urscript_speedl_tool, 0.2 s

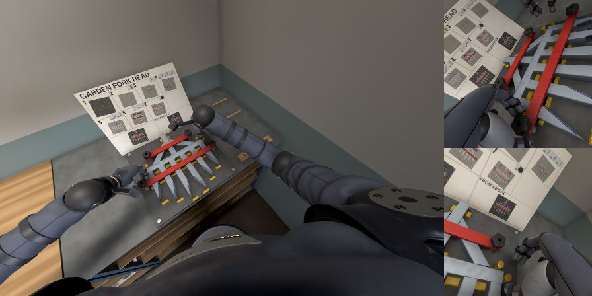R -105 527 437, 1 100 0, -34 0 94, 39, tips 15 20 124, 24 74 125, 7 74 126, -10 40 66, -21 39 59. L -313 558 209, 0 100 0, -1 0 -100, 39, tips 15 -20 124, 23 -74 126, 7 -73 125, -10 -40 66, -21 -39 59. Base. Head -14 56. Camera 1476, 0 83 56, 100 0 0

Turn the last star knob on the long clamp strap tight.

speedl(in_tool([0.119, 0.135, 0.027, 0.00, 0.01, -1.24]), a=5) # right
rq_move(152) # right
set_thumb([0.000, 0.000, 0.000]) # right
set_index([0.000, 0.000, 0.000]) # right
set_middle([0.000, 0.000, 0.000]) # right
set_ring([0.000, 0.000, 0.000]) # right
set_little([0.000, 0.000, 0.000]) # right
speedl(in_tool([0.000, 0.000, 0.000, 0.00, 0.00, 0.00]), a=5) # left
rq_move(152) # left
set_thumb([0.000, 0.000, 0.000]) # left
set_index([0.000, 0.000, 0.000]) # left
set_middle([0.000, 0.000, 0.000]) # left
set_ring([0.000, 0.000, 0.000]) # left
set_little([0.000, 0.000, 0.000]) # left
set_base([0.000, 0.000, 0.00])
set_head([0.00, 0.00])
